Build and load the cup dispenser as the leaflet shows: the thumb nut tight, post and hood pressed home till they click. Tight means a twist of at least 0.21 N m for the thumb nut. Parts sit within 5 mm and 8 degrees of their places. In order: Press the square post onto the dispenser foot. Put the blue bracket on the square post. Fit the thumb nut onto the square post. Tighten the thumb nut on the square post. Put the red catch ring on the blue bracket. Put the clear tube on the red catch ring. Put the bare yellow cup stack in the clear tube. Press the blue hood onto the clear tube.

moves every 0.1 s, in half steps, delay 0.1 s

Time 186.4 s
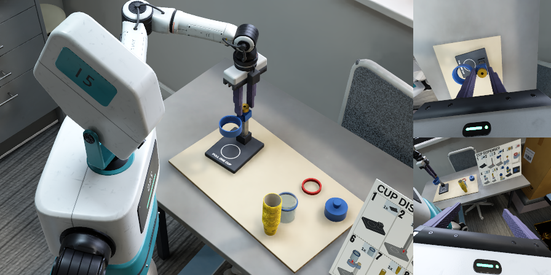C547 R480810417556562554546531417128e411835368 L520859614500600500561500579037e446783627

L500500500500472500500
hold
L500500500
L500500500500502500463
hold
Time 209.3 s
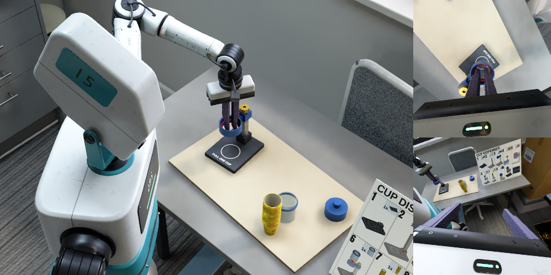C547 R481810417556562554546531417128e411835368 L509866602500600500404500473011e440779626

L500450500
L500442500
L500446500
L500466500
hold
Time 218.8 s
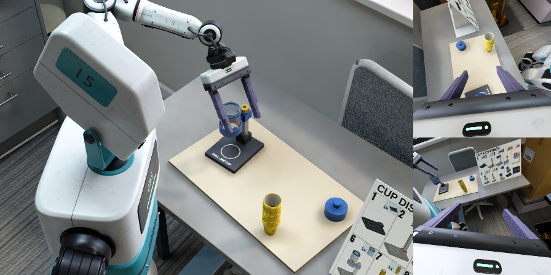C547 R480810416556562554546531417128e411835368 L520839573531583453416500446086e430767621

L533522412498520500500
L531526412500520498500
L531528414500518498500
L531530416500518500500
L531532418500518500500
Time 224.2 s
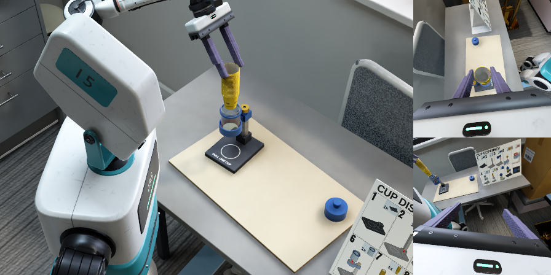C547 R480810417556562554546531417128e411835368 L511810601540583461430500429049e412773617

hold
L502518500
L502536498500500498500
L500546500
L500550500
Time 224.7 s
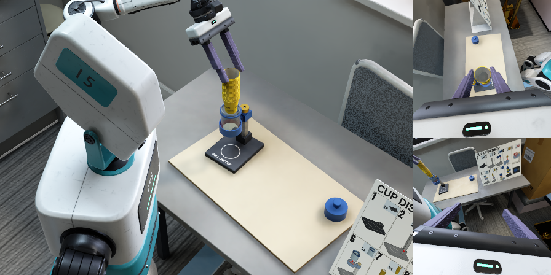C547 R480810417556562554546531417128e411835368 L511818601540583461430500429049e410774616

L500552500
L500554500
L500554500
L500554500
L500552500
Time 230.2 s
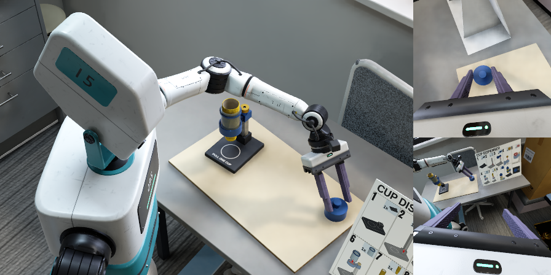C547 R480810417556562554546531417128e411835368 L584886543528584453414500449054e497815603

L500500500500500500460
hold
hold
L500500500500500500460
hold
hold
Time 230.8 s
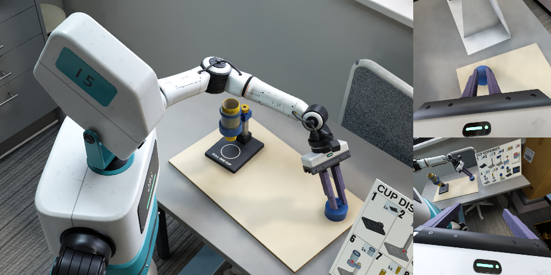C547 R480810417556562554546531417128e411835368 L584886543528584453414500449022e497815603

L500496500
L498474500
L494448504
L477430519500498500500
L462422532500496500500
L452420539500494500500
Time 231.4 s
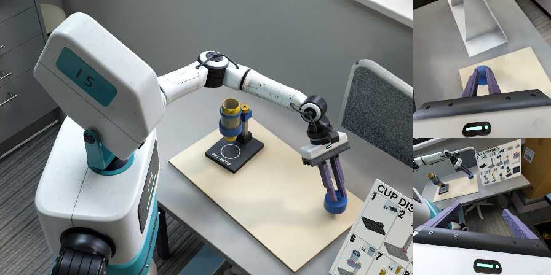C547 R481810417556562554546531417128e411835368 L579872547529584454415501447022e492809610

L450422541498494502500
L448424541498494502500
L448422541
L446424541500496502500
L448424541500494502500
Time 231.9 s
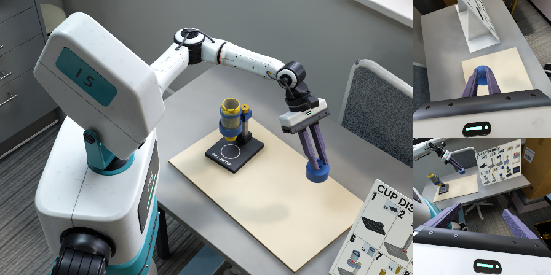C547 R480810417556562554546531417128e411835368 L565850558532584455418500442022e476799621

L448424541500494500500
L449424543500494500500
L445428545498494502500
L439436548498494502500
L433448554500494500500
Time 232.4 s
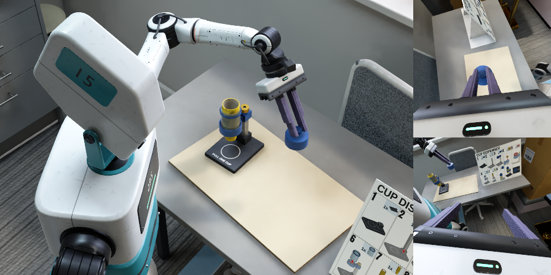C547 R481810417556562554546531417128e411835368 L551832569534584457422500438022e458791626

L429462558500494500500e412484509
L426476561500494502500
L422488563500494502500
L422496563500496502500
L422500563500496502500
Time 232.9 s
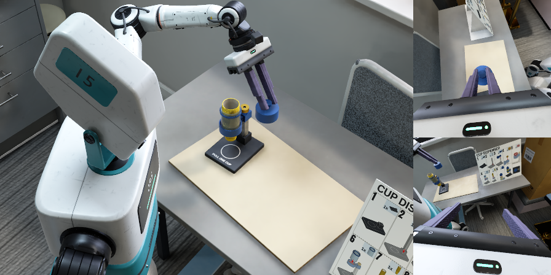C547 R481810417556562554546531417128e411835368 L530824585537584460426501433022e431786626

L422506563500494502500e410502477
L426510561500494500500
L445518545500494500500
L466524528500496502500
L485518515500498502500
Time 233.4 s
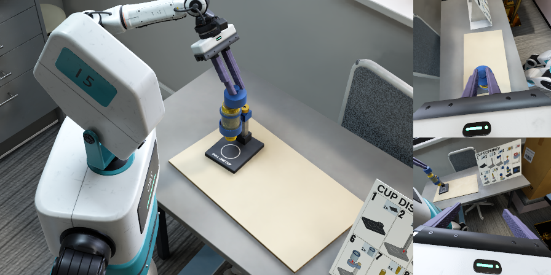C547 R480810417556562554546531417128e411835368 L511828600539583461430500429022e411787619

hold
hold
hold
L500502500
L500506498
L500510498
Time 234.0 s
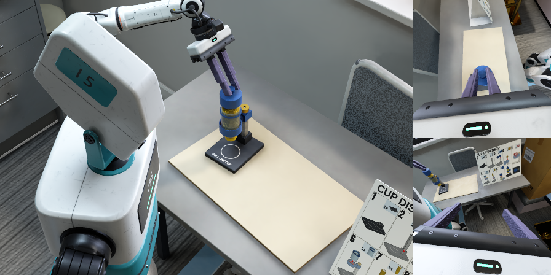C547 R480810417556562554546531417128e411835368 L511829601539584462430500429022e411787619

L500512500
L500510500
L500510500
L500512500
L500512500
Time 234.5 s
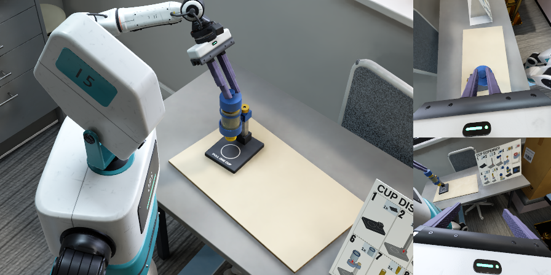C547 R480810417556562554546531417128e411835368 L511832601539584462430500429022e410787619

L500510500
L500510500
L500510500
hold
hold
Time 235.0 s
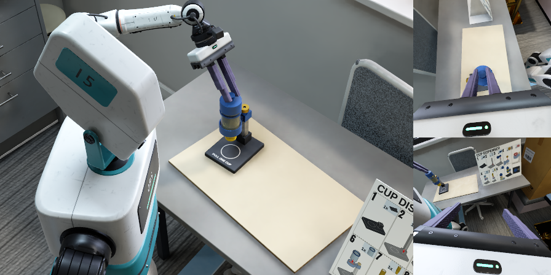C547 R480810417556562554546531417128e411835368 L511835601539584462430500429022e410787619

L500500500500500500514
L500500500500500500507
hold
hold
hold
hold
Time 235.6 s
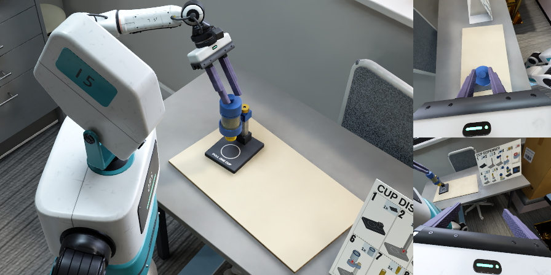C547 R480810417556562554546531417128e411835368 L511835601539584462430500429029e410787619

hold
L500504500
L500508500
L500510500
L500512500
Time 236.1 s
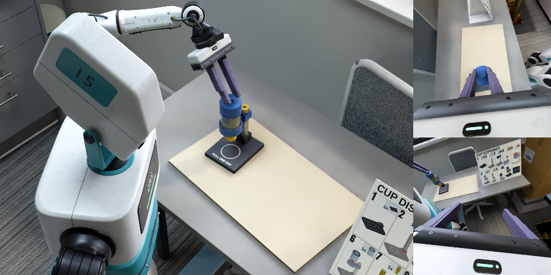C547 R480810417556562554546531417128e411835368 L511837601539584462430500429029e410787618

L500512500
L498512502
L498516502
L500518502
hold
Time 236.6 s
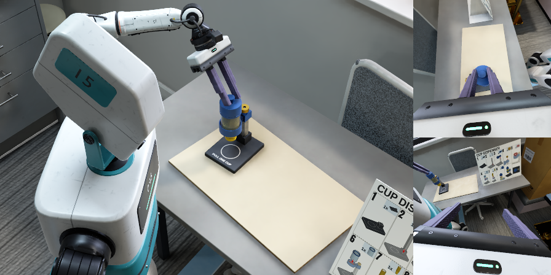C547 R480810416557562554546531417128e411835368 L511838601540583461430500429029e409788618

hold
L500512500500500502531
L498494500
L498468502e502502502
L490436509e506498502
L481418517e502494500
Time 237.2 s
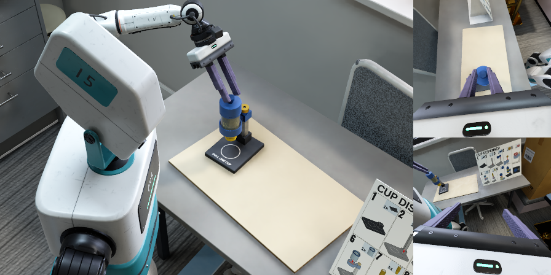C547 R481810417556563554546531417128e411835368 L509828602539583461430500429055e410788618

L473418526
L472424530
L475438526
L483456517
L492478508
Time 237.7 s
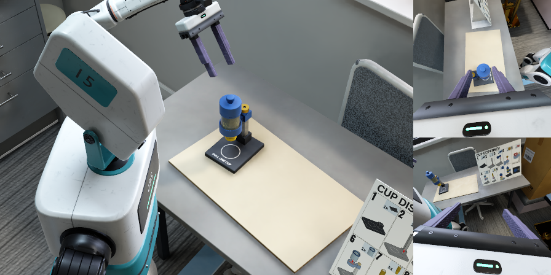C547 R480810417556562554546531417128e411835368 L503812608540583461430500428060e409785618

hold
hold
hold
hold
hold
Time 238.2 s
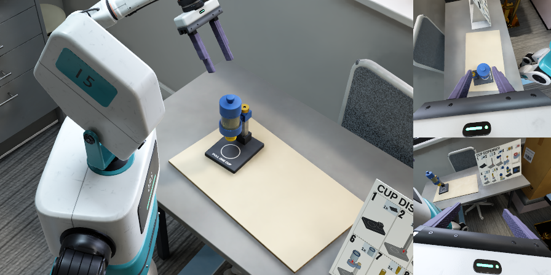C547 R480810417556562554546531417128e411835368 L503811608539583461430500429060e409785618

hold
hold
hold
hold
hold
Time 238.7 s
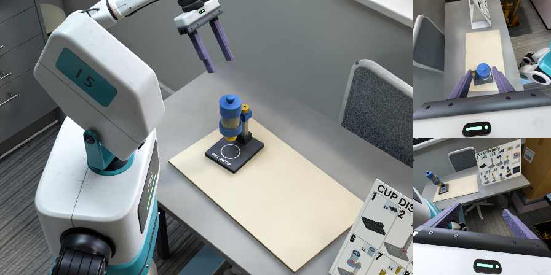C547 R480810417556562554546531417128e411835368 L503811608539583461430500429060e409785618

done
